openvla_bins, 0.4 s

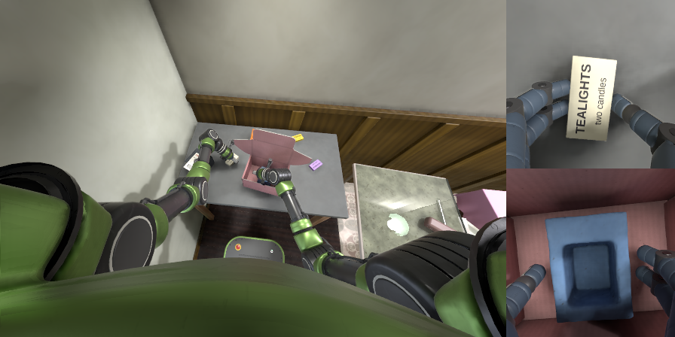R 70 44 952, 11 13 99, 96 26 -14, 94, tips 0 -56 146, 12 55 147, -12 55 147. L -133 -56 1044, 15 26 95, 80 54 -28, 37, tips 0 27 145, 12 -27 146, -12 -27 146. Base. Camera 919, 0 -46 -89

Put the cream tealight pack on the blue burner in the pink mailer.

128 112 77 128 129 130 191 128 128 128 128 128 128 128 128 128 117 122 78 128 136 104 44 128 128 128 128 128 128 128 128 128 128 128 128
